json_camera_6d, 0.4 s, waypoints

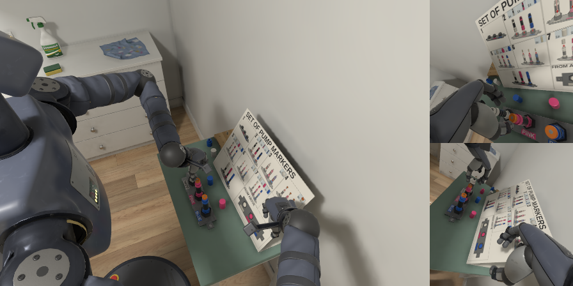R 160 231 772, 3 68 73, -8 -73 68, 45, tips 15 16 124, 23 77 125, 6 77 125, -10 40 66, -22 40 60. L -61 106 968, -1 69 72, -45 64 -62, 39, tips 15 -20 125, 24 -73 126, 6 -74 126, -10 -41 64, -21 -39 59. Camera 929, -3 -68 -73
{"right": {"position": [0.160, 0.231, 0.772], "rotation": [-0.996, 0.078, -0.033, -0.079, -0.730, 0.679], "gripper": 0.045, "thumb": [0.015, 0.016, 0.124], "index": [0.023, 0.077, 0.125], "middle": [0.006, 0.077, 0.125], "ring": [-0.010, 0.040, 0.066], "little": [-0.022, 0.040, 0.060]}, "left": {"position": [-0.061, 0.106, 0.968], "rotation": [0.893, 0.333, -0.304, -0.451, 0.644, -0.619], "gripper": 0.039, "thumb": [0.015, -0.020, 0.125], "index": [0.024, -0.073, 0.126], "middle": [0.006, -0.074, 0.126], "ring": [-0.010, -0.041, 0.064], "little": [-0.021, -0.039, 0.059]}}

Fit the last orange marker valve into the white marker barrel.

{"right": {"position": [0.160, 0.231, 0.772], "rotation": [-0.996, 0.078, -0.032, -0.079, -0.729, 0.680], "gripper": 0.045, "thumb": [0.015, 0.016, 0.124], "index": [0.024, 0.076, 0.125], "middle": [0.006, 0.077, 0.125], "ring": [-0.010, 0.040, 0.065], "little": [-0.021, 0.039, 0.059]}, "left": {"position": [-0.036, -0.015, 1.065], "rotation": [0.615, 0.574, -0.541, -0.788, 0.453, -0.416], "gripper": 0.038, "thumb": [0.016, -0.019, 0.125], "index": [0.024, -0.073, 0.126], "middle": [0.006, -0.073, 0.125], "ring": [-0.010, -0.041, 0.065], "little": [-0.021, -0.039, 0.059]}}
